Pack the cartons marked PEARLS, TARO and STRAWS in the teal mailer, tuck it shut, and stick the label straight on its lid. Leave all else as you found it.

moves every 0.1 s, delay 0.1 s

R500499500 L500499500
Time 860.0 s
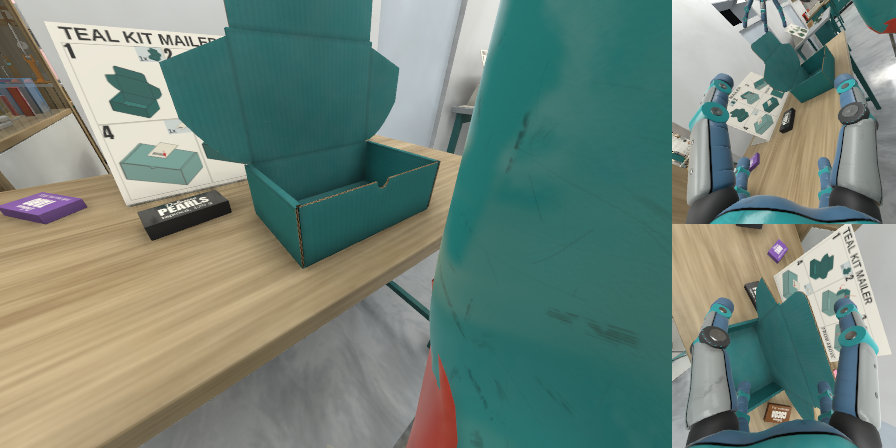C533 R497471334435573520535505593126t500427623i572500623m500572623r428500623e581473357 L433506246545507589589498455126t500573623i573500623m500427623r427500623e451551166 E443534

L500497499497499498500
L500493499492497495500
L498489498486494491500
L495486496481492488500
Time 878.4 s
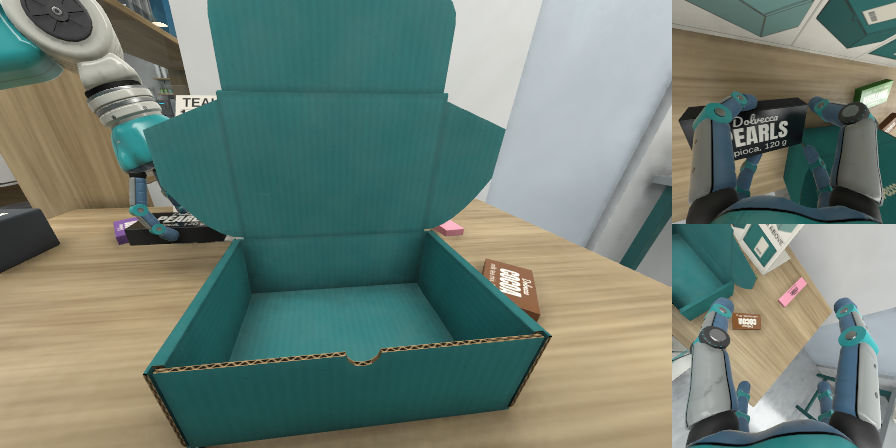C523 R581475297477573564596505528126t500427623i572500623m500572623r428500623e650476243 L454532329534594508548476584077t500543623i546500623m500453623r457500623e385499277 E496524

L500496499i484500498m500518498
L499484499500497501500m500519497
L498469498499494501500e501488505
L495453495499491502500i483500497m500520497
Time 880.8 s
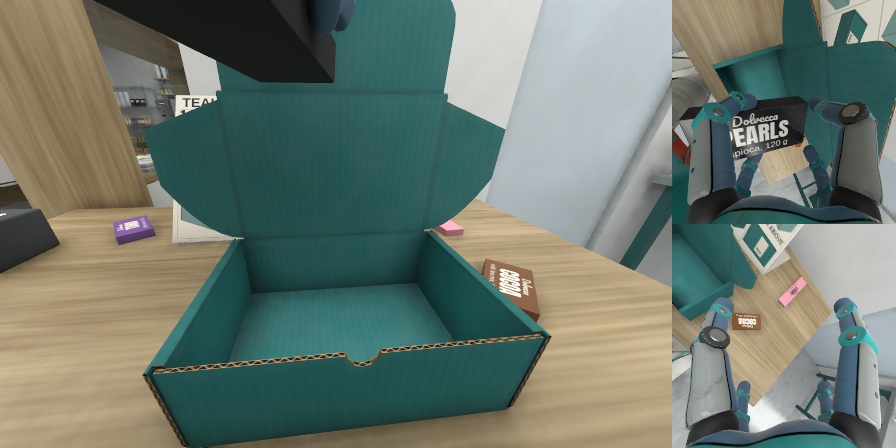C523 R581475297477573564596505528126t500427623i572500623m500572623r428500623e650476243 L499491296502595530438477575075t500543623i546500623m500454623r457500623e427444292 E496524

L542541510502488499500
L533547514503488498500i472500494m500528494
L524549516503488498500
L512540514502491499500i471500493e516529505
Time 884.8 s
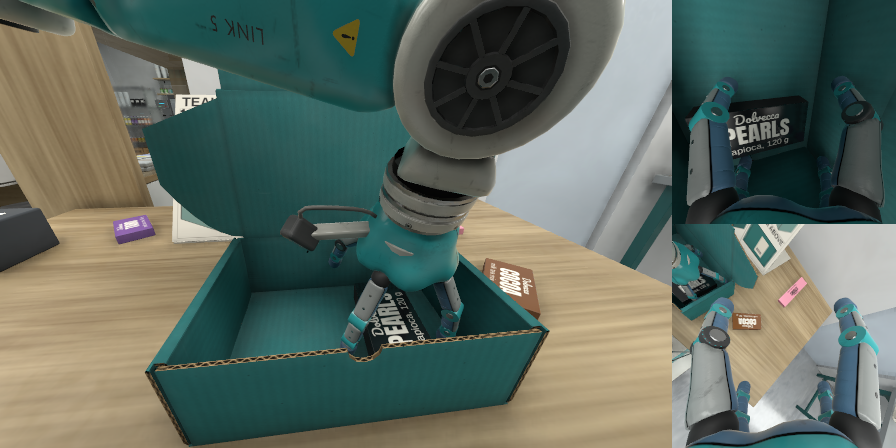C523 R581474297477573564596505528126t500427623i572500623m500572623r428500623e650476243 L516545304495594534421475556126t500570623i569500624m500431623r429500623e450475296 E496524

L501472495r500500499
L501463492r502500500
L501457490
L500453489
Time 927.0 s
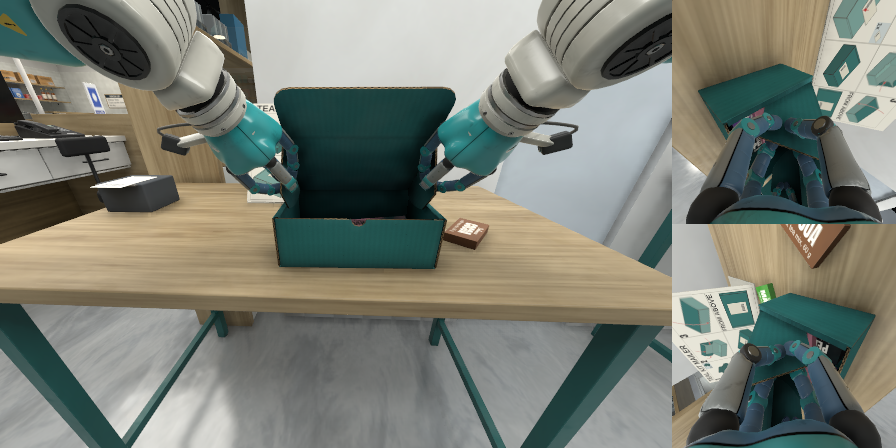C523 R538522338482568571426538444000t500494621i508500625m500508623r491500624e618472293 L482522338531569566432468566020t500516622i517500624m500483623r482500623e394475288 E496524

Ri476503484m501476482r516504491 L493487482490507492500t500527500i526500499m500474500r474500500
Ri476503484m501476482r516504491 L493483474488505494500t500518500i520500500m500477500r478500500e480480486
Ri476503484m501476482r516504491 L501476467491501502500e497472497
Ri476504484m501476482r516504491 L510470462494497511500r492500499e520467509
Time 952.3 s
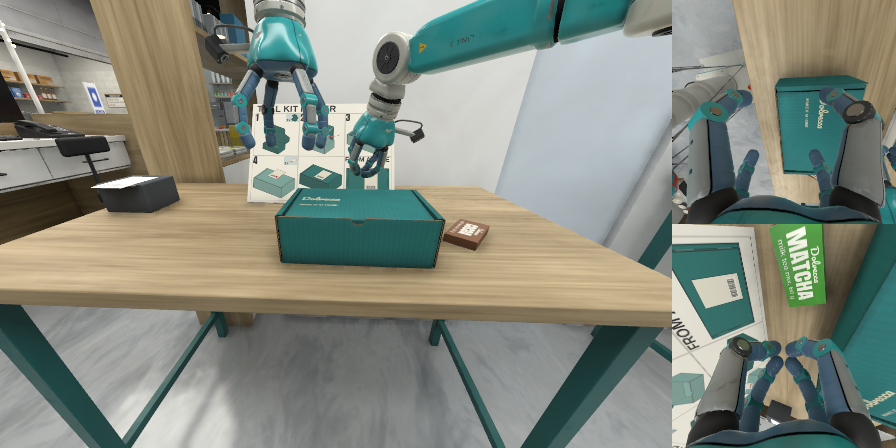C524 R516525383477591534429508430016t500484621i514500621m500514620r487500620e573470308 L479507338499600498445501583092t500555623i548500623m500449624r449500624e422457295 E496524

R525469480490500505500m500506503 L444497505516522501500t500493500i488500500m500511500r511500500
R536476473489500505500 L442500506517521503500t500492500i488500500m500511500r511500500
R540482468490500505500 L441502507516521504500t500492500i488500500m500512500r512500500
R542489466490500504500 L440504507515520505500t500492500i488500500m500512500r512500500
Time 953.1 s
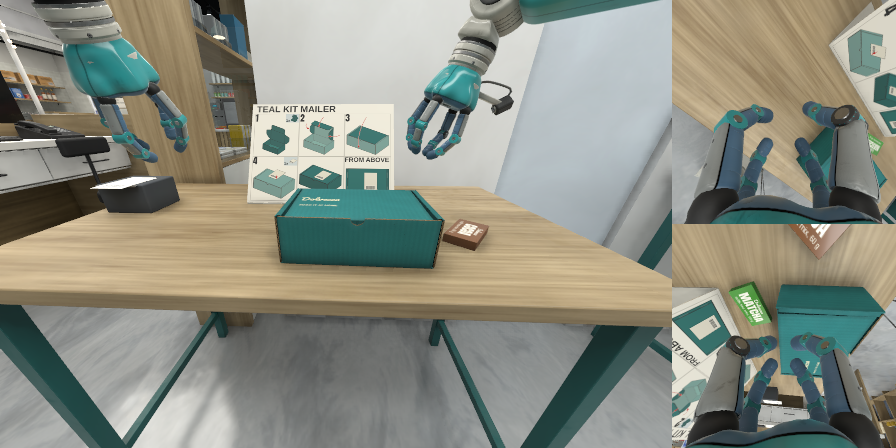C523 R544515362465593508429479433025t500480623i519500623m500519623r481500623e606466300 L427511346499589546505454589043t500532623i524500623m500475624r475500624e376458271 E496524

L441511511516517511500t500496499i492500498m500508498r508500498
L443512511516517512500t500488495i479500490m500522490r522500490
L443513512516517513500t500496500i500500501m500501500r500500501
R500499499 L444514514517516514500t500490497i490500495m500511495r510500495e485506474
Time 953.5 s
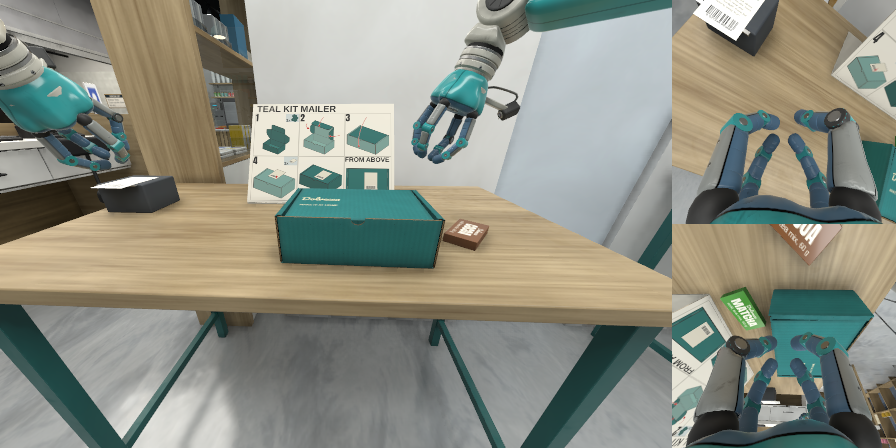C523 R544516361464593506429477433025t500480623i519500623m500519623r481500623e606467300 L402516352499575566536439571018t500520620i511500619m500489619r489500619e365463256 E496524

L447516515518515515500t500503502i511500504m500490504r489500504
L451516516518514517500t500502502i508500503
L456517516516513517500m500490504
L459520520512509513500
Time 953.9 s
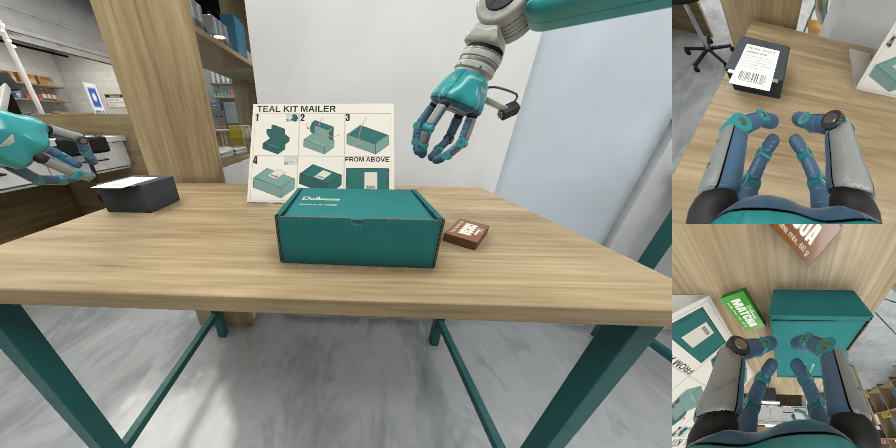C523 R544516361465593506429477433025t500480623i519500623m500519623r481500623e606467300 L380524359499556583564437544028t500521623i520500622m500480622r480500622e362468250 E496524

L463523524508505507500
L474520524504502503500
L486515520
L496506511
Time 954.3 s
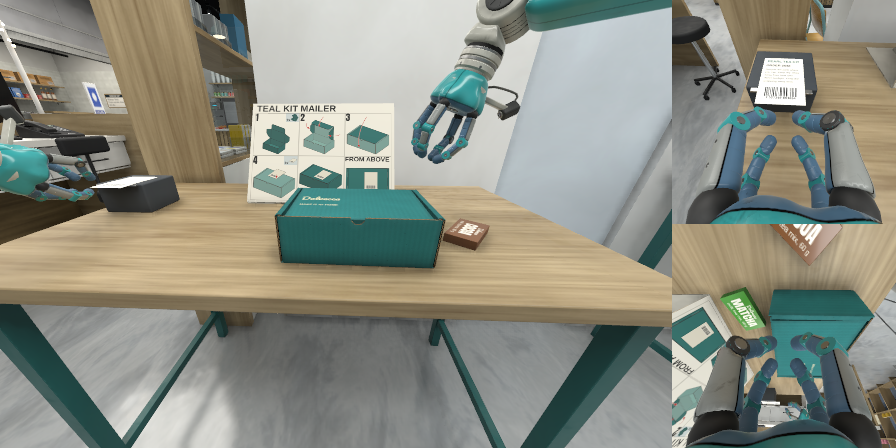C524 R544516361465593506429477433025t500480623i519500623m500519623r481500623e606467300 L368533369499550587570439536030t500521623i521500623m500479623r478500623e365476257 E496524

L499501503
hold
hold
hold
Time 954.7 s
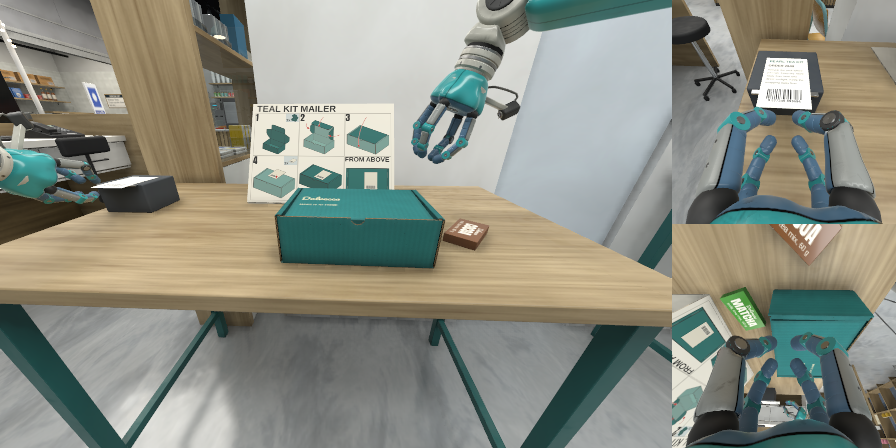C523 R544516361465593506429477433025t500480623i519500623m500519623r481500623e606467300 L368534370499550587570439536030t500521623i521500623m500478623r478500623e365477258 E496524

hold
hold
L501498499
hold
hold
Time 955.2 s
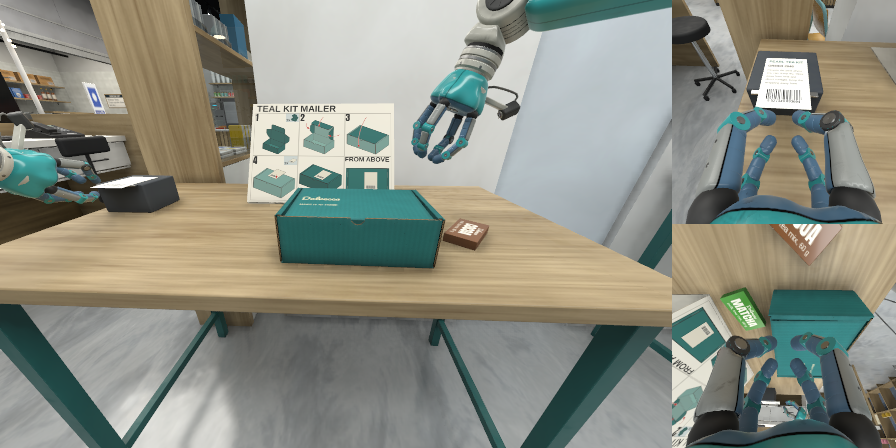C523 R544516361465593506429477433025t500480623i519500623m500519623r481500623e606467300 L368533370499550587570439536030t500521623i521500623m500478623r478500623e365477258 E496524

hold
hold
Le499505497
Le498510495
Le498512495
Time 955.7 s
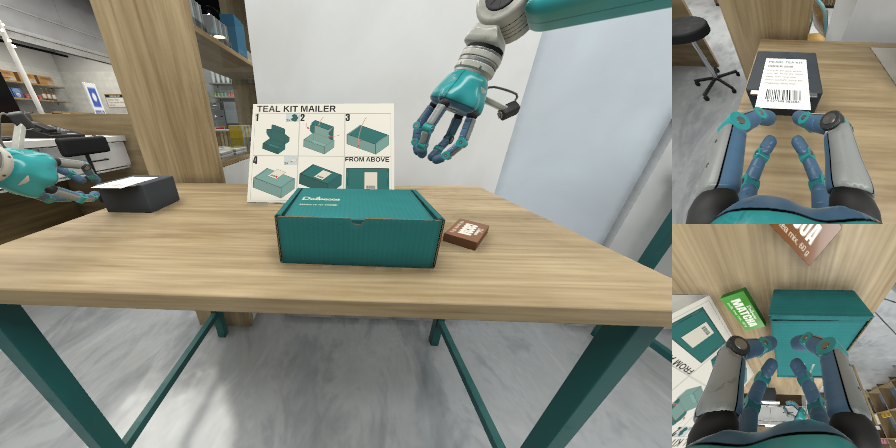C523 R544516361465593506429477433025t500480623i519500623m500519623r481500623e606467300 L368534370499550587570439536030t500521623i521500623m500478623r478500623e365479257 E496524

Le498514494
Le499515496
Le499516494
L500498499e500519496
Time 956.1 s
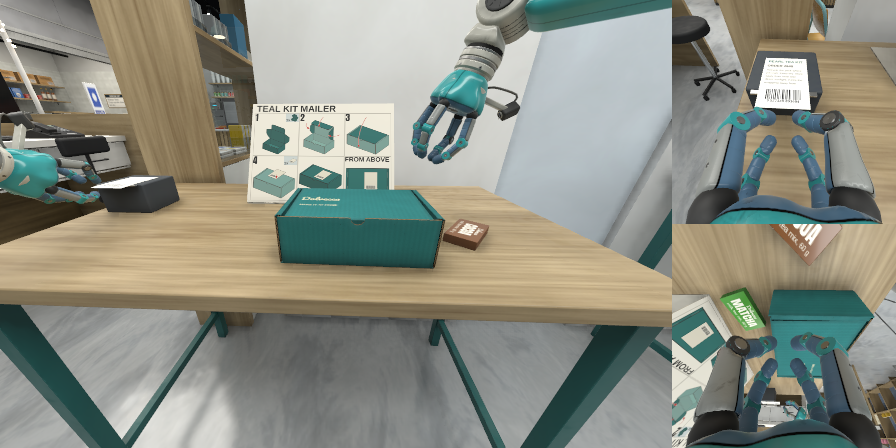C523 R544516361465593506429477433025t500480623i519500623m500519623r481500623e606467300 L368534370499550587570439536030t500521623i521500623m500478623r478500623e364485255 E496524

Le500519494
Le501520495
Le502519496
hold
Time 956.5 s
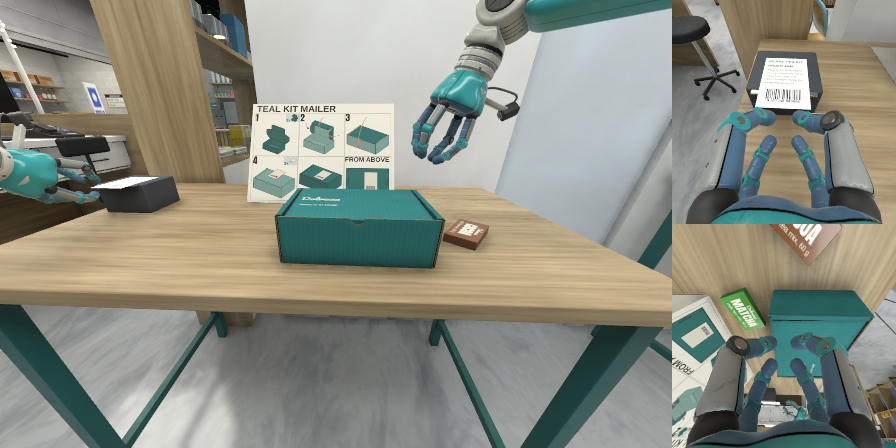C523 R544516361465593506429477433025t500480623i519500623m500519623r481500623e606467300 L368533370499550587570439536030t500521623i521500623m500478623r478500623e365493253 E496524

hold
L500499500500501500500
L499502503500503500500
L497503507500504500500
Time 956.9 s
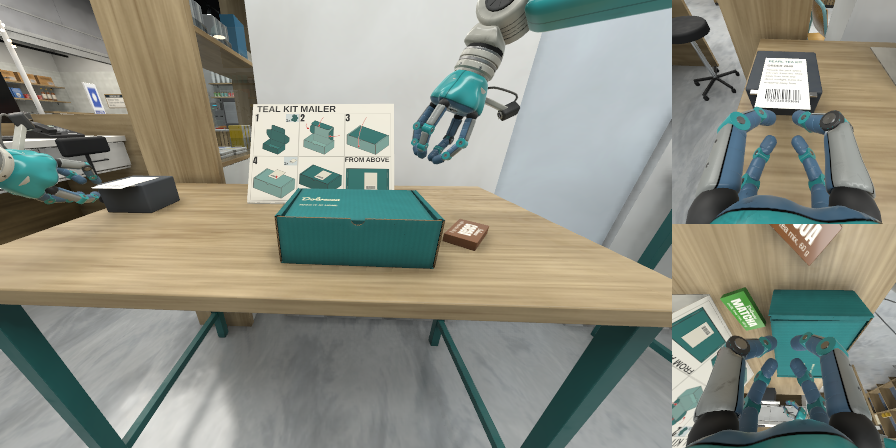C523 R544516361465593506429477433025t500480623i519500623m500519623r481500623e606467300 L368534370500550586571439536030t500521623i521500623m500478623r478500623e365493254 E496524

L497504513500503500500
L499502517500502500500
L501501518
L501499516
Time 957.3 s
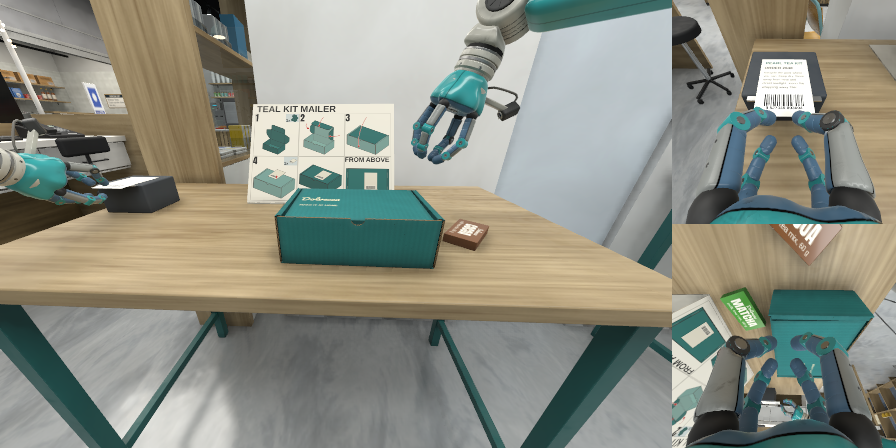C524 R544516361465593506429477433025t500480623i519500623m500519623r481500623e606467300 L367536377504550586572439533030t500521623i521500623m500478623r478500623e369494261 E496524

L501499512
L500499507
L500498503501500500500
hold
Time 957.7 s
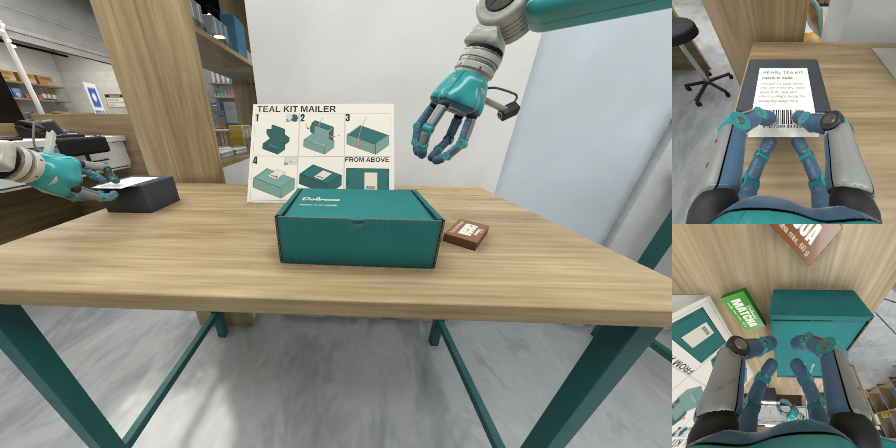C524 R544516361465593506429477433025t500480623i519500623m500519623r481500623e606467300 L367536381504550586572439533030t500521623i521500623m500478623r478500623e373495265 E496524

hold
hold
hold
L499499499
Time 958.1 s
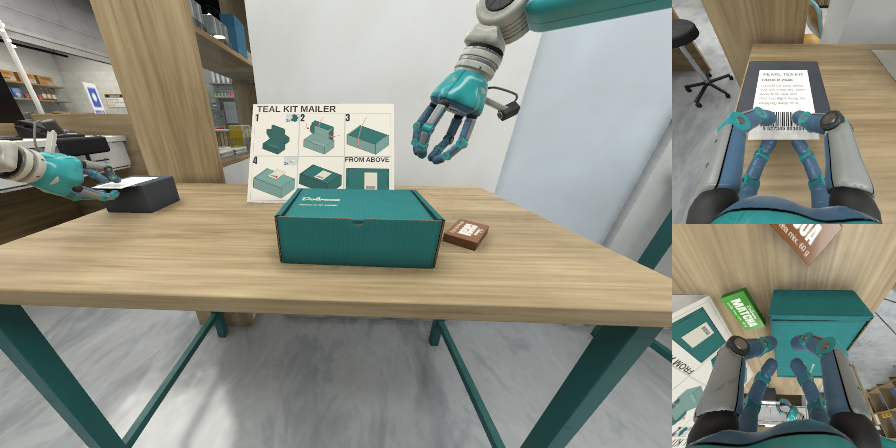C523 R544516361465593506429477433025t500480623i519500623m500519623r481500623e606467300 L368536382504550587572438532030t500521623i521500623m500478623r478500623e373495265 E496524

hold
hold
hold
Lt500495500i495500500m500505500r504500500
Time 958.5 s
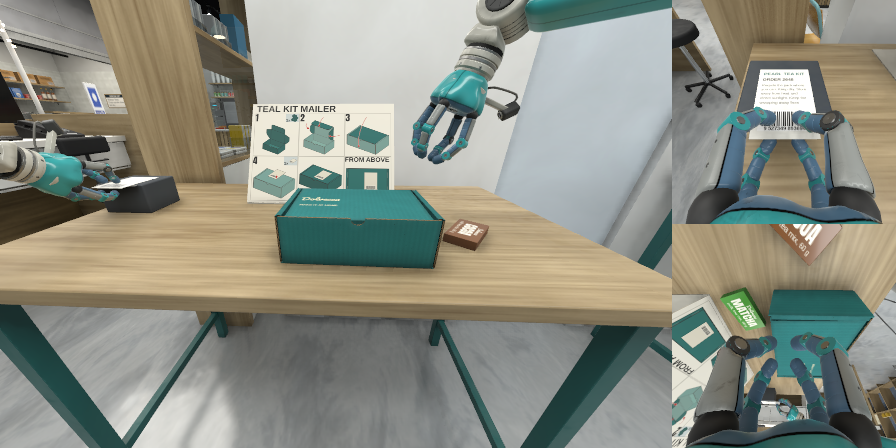C523 R544516361465593506429477433025t500480623i519500623m500519623r481500623e606467300 L367536382504550587572439532030t500521623i521500623m500478623r478500623e373495265 E496524

hold
L500498499t500495500i495500500m500505500r504500500
Lt500495500i495500500m500505500r505500500
Lt500495500i495500500m500505500
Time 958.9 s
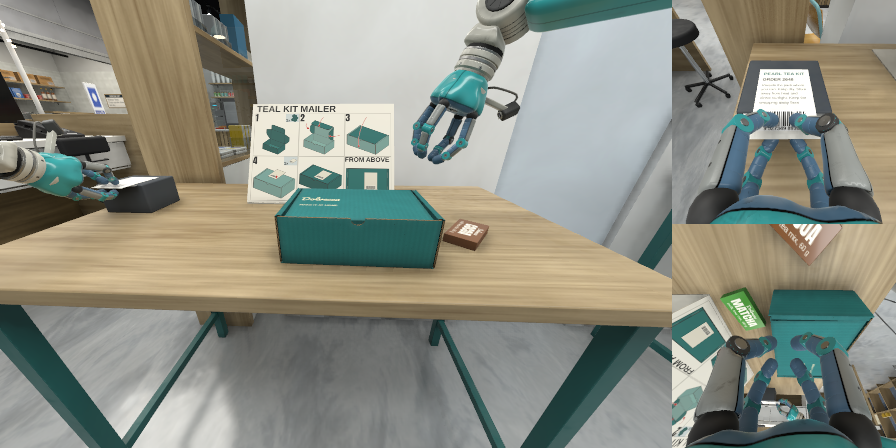C523 R544516361465593506429477433025t500480623i519500623m500519623r481500623e606467300 L367536382504550587572438532020t500516623i516500623m500483623r482500623e373495265 E496524

Lt500495500i495500500m500506500r505500500
Lt500495500i495500500m500506500r505500500
Lt500495500i495500500m500506500r505500500
Lt500495500i494500500m500506500r505500500
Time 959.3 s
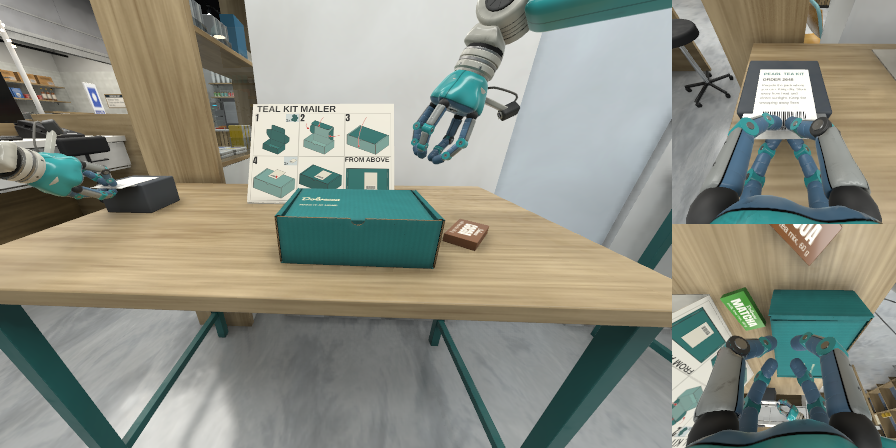C523 R544516361465593506429477433025t500480623i519500623m500519623r481500623e606467300 L367536382504550587572438532007t500510623i511500624m500489624r487500623e373495265 E496524

Lt500498500i499500499m500507499r505500500
Lt500498499i496500498m500504498r502500499
Lt500495497i491500495m500509495r507500496
L500498500
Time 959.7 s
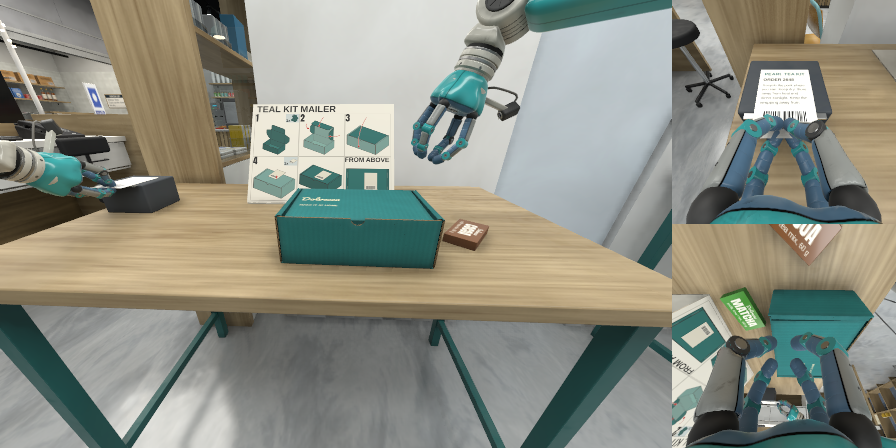C523 R544516361465593506429477433025t500480623i519500623m500519623r481500623e606467300 L367536382504550587572438532004t500508624i510500624m500491625r490500624e372495265 E496524

L501495499t500495497
L501491499
L501485499
L500477498
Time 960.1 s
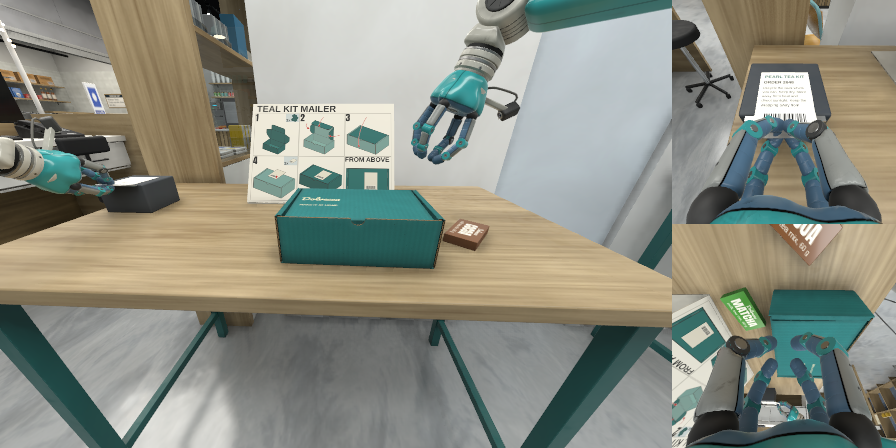C524 R544516361465593506429477433025t500480623i519500623m500519623r481500623e606467300 L367534382504550587572438532002t500507623i508500623m500492624r491500623e372493264 E496524

L500471498
L500468499t500497499i495500498m500505497r503500498
L500468499
L500470499
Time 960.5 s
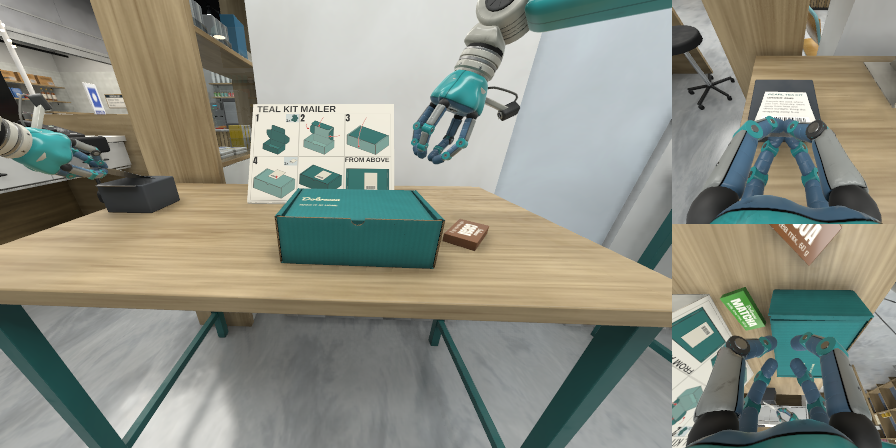C523 R544516361465593506429477433025t500480623i519500623m500519623r481500623e606467300 L367522382504550587572439532001t500507623i508500623m500492623r491500622e370487263 E496524

L500476499t500497498
L501484499
L500492499
hold
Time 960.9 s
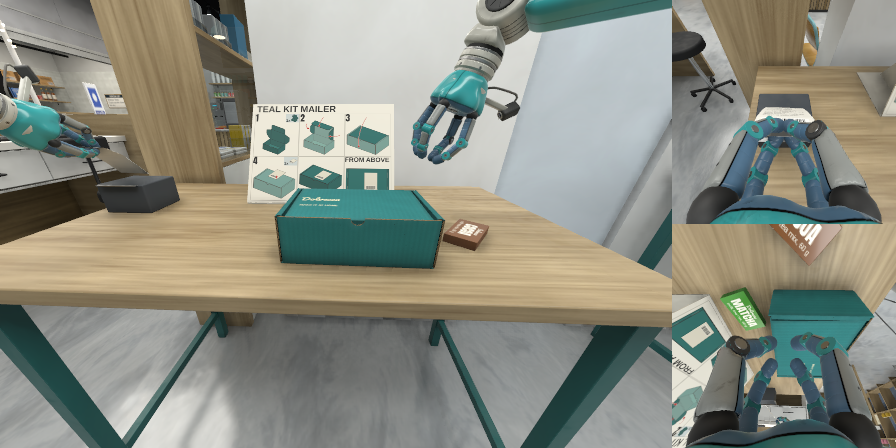C523 R544516361465593506429477433025t500480623i519500623m500519623r481500623e606467300 L367514382504550587572439532001t500507623i508500623m500492623r491500622e369484263 E496524

hold
hold
L505486498
L513473496
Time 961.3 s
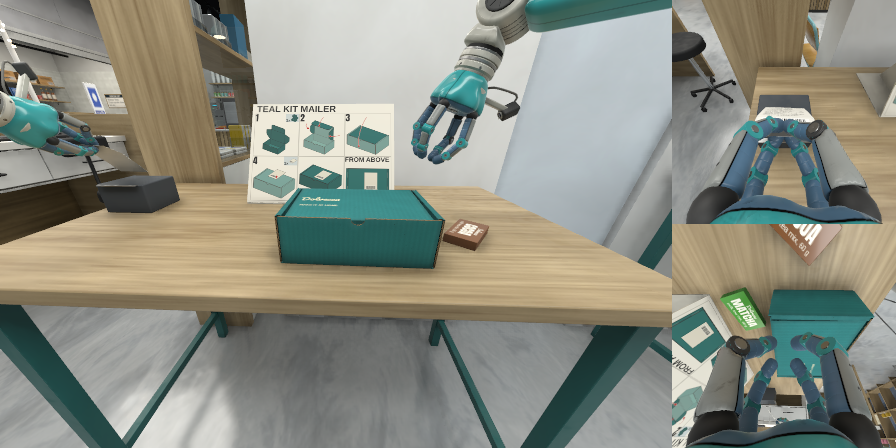C523 R544516361465593506429477433025t500480623i519500623m500519623r481500623e606467300 L367514382504550587572438532001t500507623i508500623m500492623r491500622e369483263 E496524

L527466491
L541467487
L550471485500501500500
L554477485
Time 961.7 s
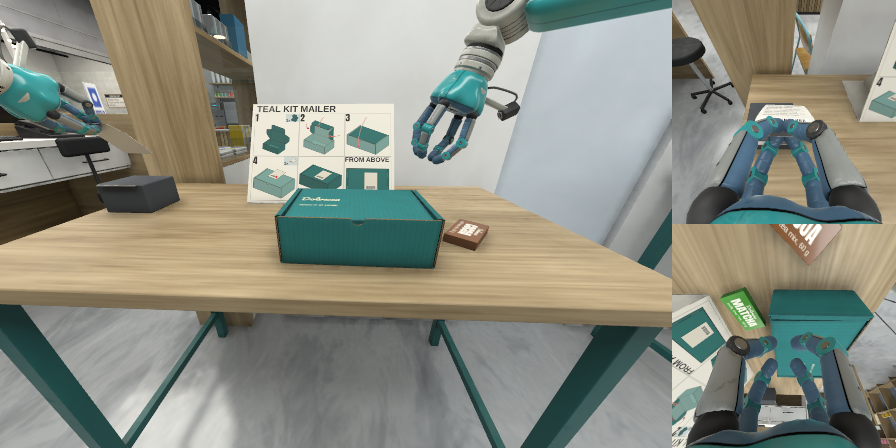C523 R544516361465593506429477433025t500480623i519500623m500519623r481500623e606467300 L381500378504550587572439532001t500507623i508500623m500492623r491500622e367476260 E496524

L556483485
L557486484
L557488484
L557490484
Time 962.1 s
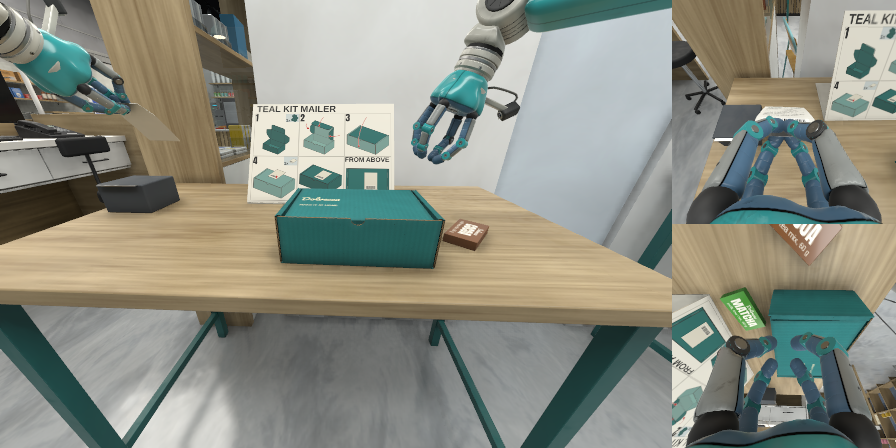C523 R544516361465593506429477433025t500480623i519500623m500519623r481500623e606467300 L406493371504550587572439531001t500507623i508500623m500492623r491500622e369476264 E496524

L558492484e514500519
L558494483
L558495484
L558497484
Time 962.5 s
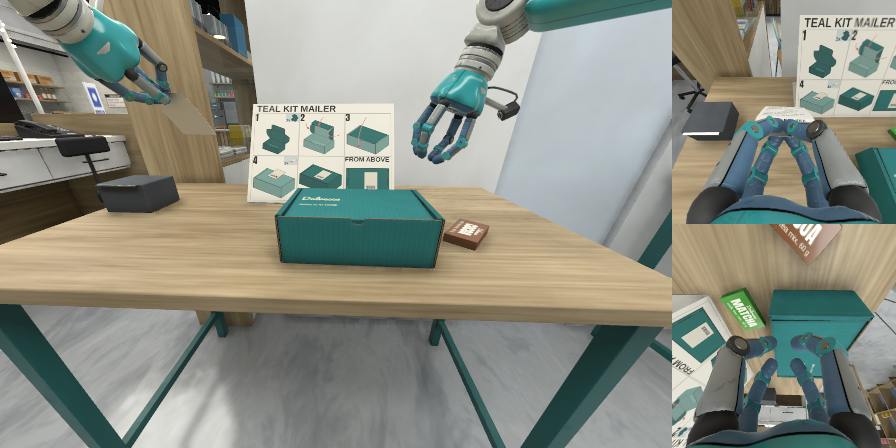C523 R544516361465593506429477433025t500480623i519500623m500519623r481500623e606467300 L428491366505550587572438531001t500507623i508500623m500492623r491500622e374476270 E496524

L558499484
L558499483
L557501483500501501500
L558503483e540500525
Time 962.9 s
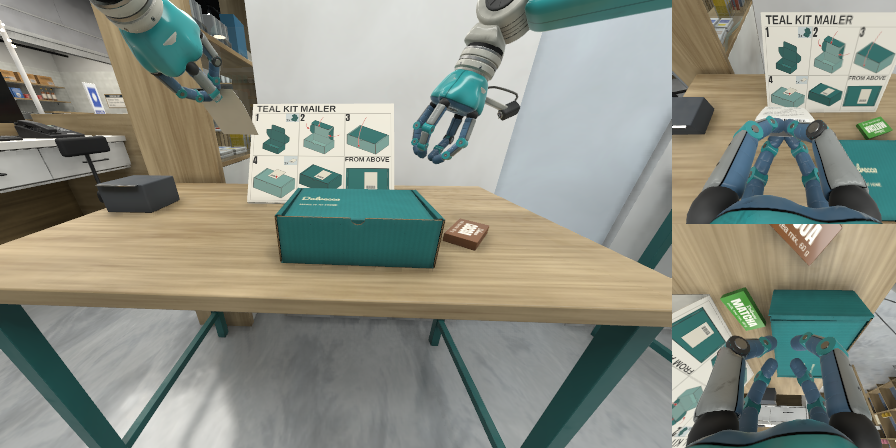C523 R544516361465593506429477433025t500480623i519500623m500519623r481500623e606467300 L456490358505550587572438531001t500507623i508500623m500492623r491500622e391478285 E496524

L557504484
R500499499 L557505484
L557508484
L557510484e549498514
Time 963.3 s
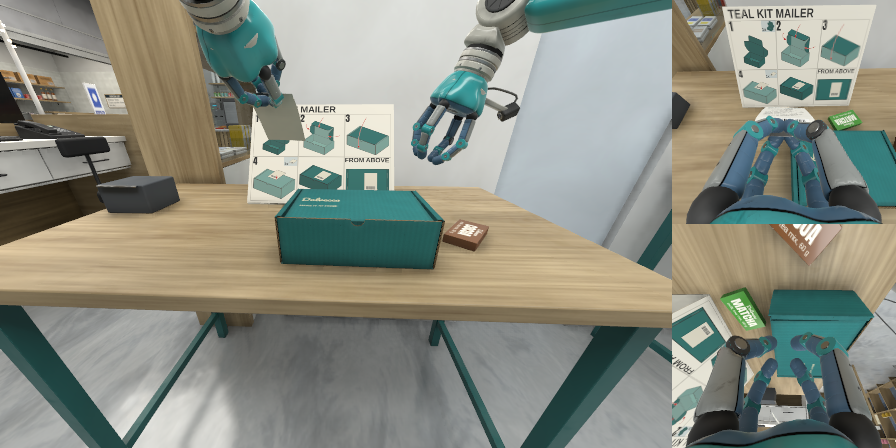C523 R544516361465593506429477433025t500480623i519500623m500519623r481500623e606467300 L481494352505550587573439531001t500507623i508500623m500492623r491500622e412479295 E496524

L556514484e550487511
L554517484e549483507
L550525485r503501498e548486503
L545530487r503501498e544490500
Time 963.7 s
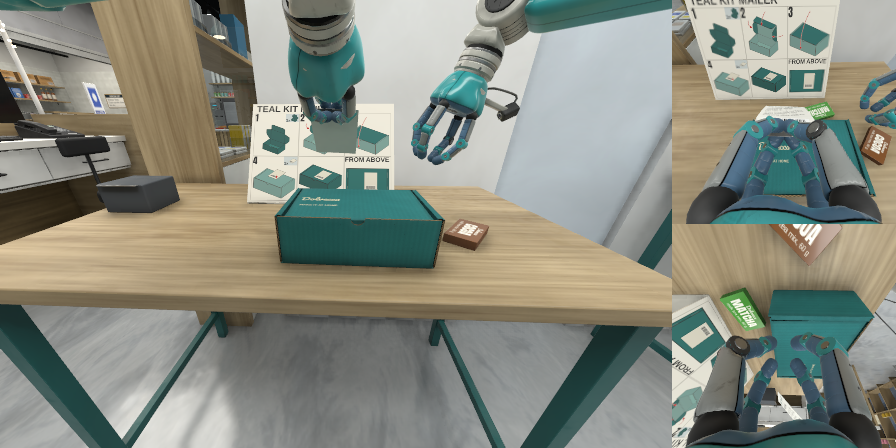C524 R544516361465593506429477433025t500480623i519500623m500519623r481500623e606467300 L506501345505550587573439531001t500507623i508500623m500492623r491500622e434473298 E496524

Re501498500 L529529491501501500500r503501499e530500499
L514523496r503501499e514507499
L504513498r503501499
Lr503501498
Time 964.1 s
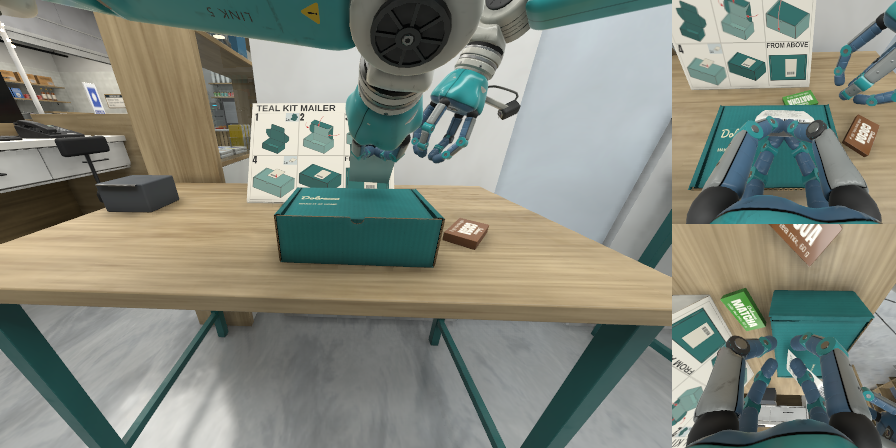C523 R544515361465593506429477433025t500480623i519500623m500519623r481500623e606465300 L517512342505549587573439530001t500507623i508500623m500492623r491500622e443474298 E496524

Lr503501498
L500498499r503501498
R499499499 Lr503501499
R495499499 L498501502r503501499
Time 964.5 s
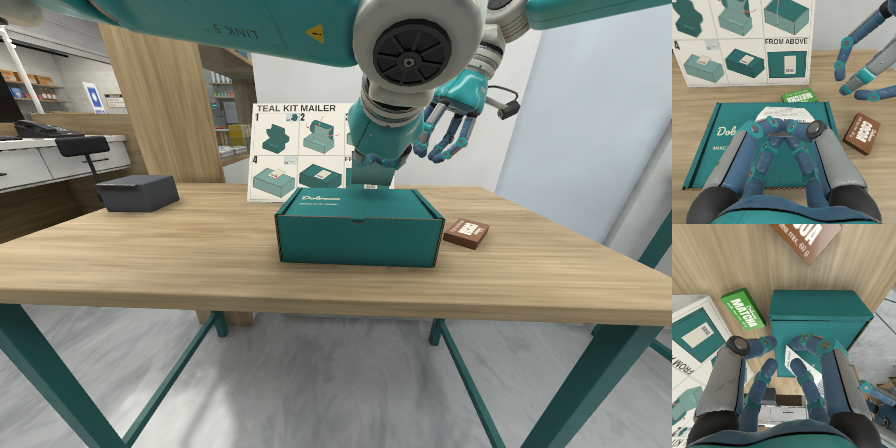C523 R544515361465593506429477433025t500480623i519500623m500519623r481500623e606465300 L517513342506549587573439530001t500507623i508500623m500492623r491500622e443474298 E496524

R489499499 L495505503r503501499
R480500500501500500500 L495509502r503501498e497503500
R474501500 L497511498r503501498e499500500
R471502501 L499512494r503501498e502497500
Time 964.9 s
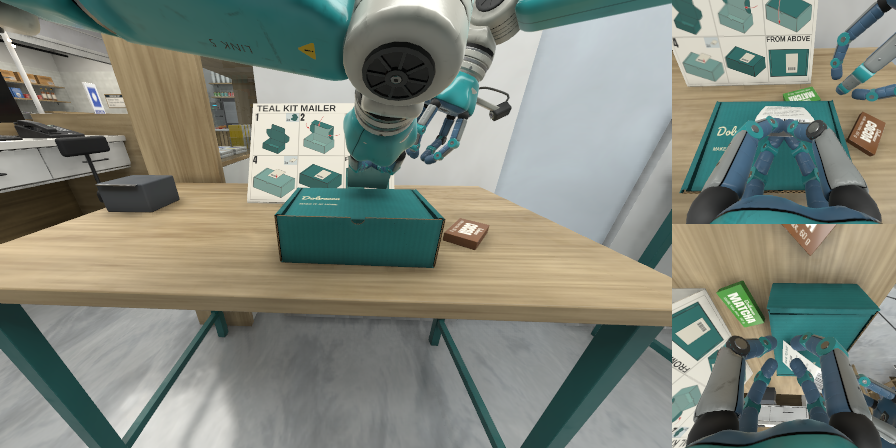C523 R538516361464593506429478433025t500480623i519500623m500519623r481500623e601466302 L515516343506549587573439530001t500507623i508500623m500492623r491500622e442475298 E496524

R471504502 L499512491r503501499e502499500
R471505501 L499511491r503501499
R472506499 L499512490m499505497r503501499
R472508498 L500513491m499505497r503501498e504502499
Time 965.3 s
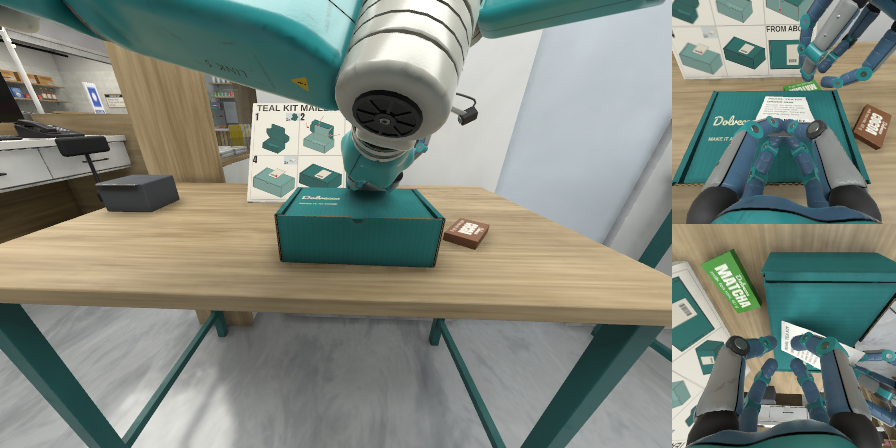C524 R527518362464593506429478433025t500480623i519500623m500519623r481500623e594467305 L515521341506549587573439530001t500507623i508500623m500492623r491500622e442475298 E496524

R474510498 L500513493m499505497r503501498e507496499
R479510497 L500510496r503501499e507497499
R486510496 L500507497r503501499
R493504497 L500502498r503501499
